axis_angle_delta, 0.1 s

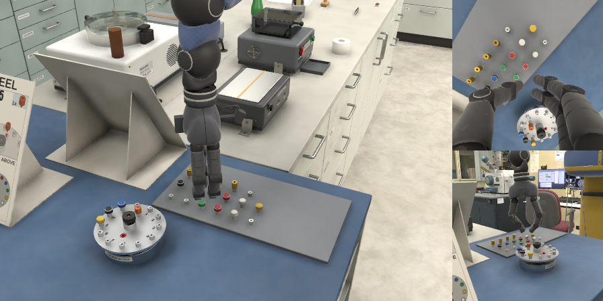R 772 -27 89, -4 9 -100, -49 86 10, 16, tips 0 -20 177, 15 19 178, -15 18 178. Base. Camera 491 667 659, 27 -79 -55, -95 -32 0

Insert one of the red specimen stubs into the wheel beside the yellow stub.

position: -1.7 -1.4 -2.0; rotation: -0.29 0.48 -0.83 0.9; gripper: 1.6; thumb: 0.0 0.0 0.0; index: 0.0 0.0 0.0; middle: 0.0 0.0 0.0
base: 0.0 0.0 0.0
